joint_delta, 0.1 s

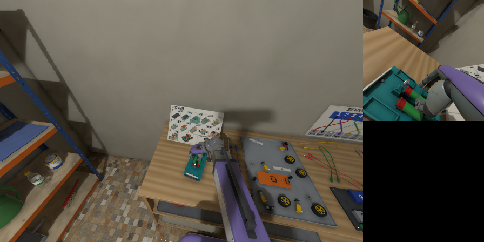R joints -8 78 51 37 -67 -81, 585 181 879, 2 -1 -100, 24 97 0, 25, tips 15 28 122, 23 67 123, 6 67 123, -9 32 76, -18 31 69. Torso joints 691. Base. Camera 46 186 1680, 75 13 -65, 17 -99 0

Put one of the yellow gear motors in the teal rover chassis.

R500500500500500500520t500478503i497524500m499483488r500500500l500501501 B500500500
